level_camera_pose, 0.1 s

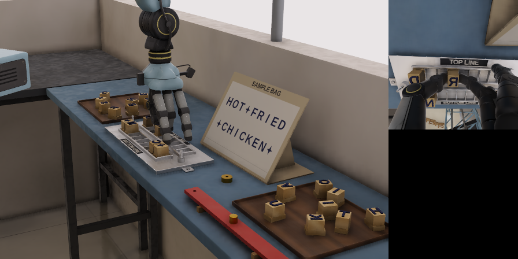R -86 494 1460, 1 100 -3, 46 -3 -89, 18, tips 0 -22 175, 30 95 176, 0 19 178, -30 95 177. Camera 535, 0 33 95, 100 0 0
R479624615501600497546497411018t500500500i500500500m500500500r500500500

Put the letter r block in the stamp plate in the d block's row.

R479624615501600497546497411000t500506498m500490497r500501500
